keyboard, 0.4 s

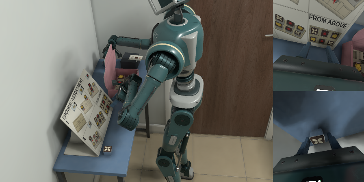R -303 1245 1919, -37 92 14, -33 1 -94, 58. L -209 1173 1390, -65 76 9, 14 0 99, 52. Base. Camera 1273, -4 62 78, 100 6 0

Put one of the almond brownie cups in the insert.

R> x6
